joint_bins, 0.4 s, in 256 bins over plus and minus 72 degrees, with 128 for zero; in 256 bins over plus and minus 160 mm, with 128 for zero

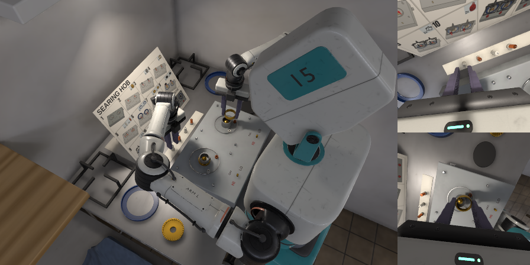R joints 111 53 -111 117 -80 81 135, 399 -225 123, -1 0 -100, -96 -28 1, 47. L joints 95 5 -106 66 -79 79 -127, 526 9 65, -1 0 -100, -10 -100 0, 24. Torso joints 383. Base. Camera 53 452 1032, 35 -46 -81, -80 -60 -1

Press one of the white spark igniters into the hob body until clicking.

125 123 128 126 126 125 131 74 127 127 128 126 128 128 127 48 128 128 128 128
